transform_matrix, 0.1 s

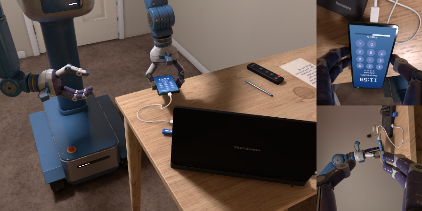R 582 -34 126, 44 90 4, 0 4 -100, 50, tips 0 -34 145, 12 33 146, -12 33 146. L 637 234 78, 17 5 -98, -27 -96 -10, 69, tips 0 46 146, 12 -40 147, -12 -41 147. Camera 1412 -195 705, -69 35 -63, 44 90 3
right matrix: 0.898 0.001 0.441 0.582 -0.440 0.044 0.897 -0.034 -0.019 -0.999 0.040 0.126; gripper: 0.050; thumb: 0.000 -0.034 0.145; index: 0.012 0.033 0.146; middle: -0.012 0.033 0.146
left matrix: 0.947 -0.270 0.173 0.637 -0.282 -0.958 0.049 0.234 0.152 -0.095 -0.984 0.078; gripper: 0.069; thumb: 0.000 0.046 0.146; index: 0.012 -0.040 0.147; middle: -0.012 -0.041 0.147

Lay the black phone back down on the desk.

right matrix: 0.897 0.002 0.442 0.582 -0.441 0.043 0.896 -0.034 -0.017 -0.999 0.039 0.126
left matrix: 0.895 -0.422 0.146 0.636 -0.433 -0.900 0.055 0.245 0.108 -0.112 -0.988 0.071; gripper: 0.054; thumb: 0.000 0.018 0.141; index: 0.012 -0.017 0.143; middle: -0.012 -0.017 0.143
